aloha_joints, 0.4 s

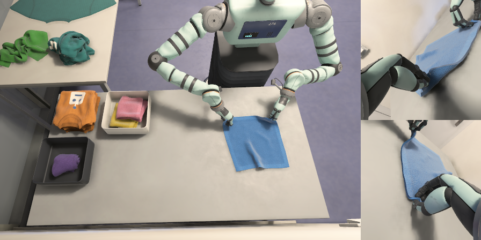R joints 47 68 -53 121 70 -54 32, 458 -167 773, 1 2 -100, 67 74 3, 7, tips 14 34 101, 18 51 104, 3 55 103. L joints 34 39 -43 130 30 -79 66, 463 59 807, 30 -16 -94, -83 44 -34, 0, tips 12 -36 104, 19 -39 104, 2 -46 106. Torso joints 175. Base. Camera 923 -379 1797, -42 -1 -91, 3 100 -3
[0.601, 0.676, -0.755, 2.265, 0.530, -1.379, 1.151, 0.00, 0.012, -0.036, 0.104, 0.019, -0.039, 0.104, 0.002, -0.046, 0.106, 0.828, 1.185, -0.926, 2.118, 1.215, -0.935, 0.563, 0.08, 0.014, 0.034, 0.101, 0.018, 0.051, 0.104, 0.003, 0.055, 0.103, 0.175, 0.000, 0.000, 0.000]

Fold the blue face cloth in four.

[0.601, 0.676, -0.755, 2.265, 0.530, -1.379, 1.151, 0.00, 0.014, -0.052, 0.097, 0.017, -0.032, 0.101, 0.003, -0.039, 0.102, 0.827, 1.172, -0.925, 2.111, 1.198, -0.931, 0.565, 0.00, 0.014, 0.039, 0.100, 0.017, 0.046, 0.103, 0.003, 0.051, 0.103, 0.175, 0.000, 0.000, 0.000]
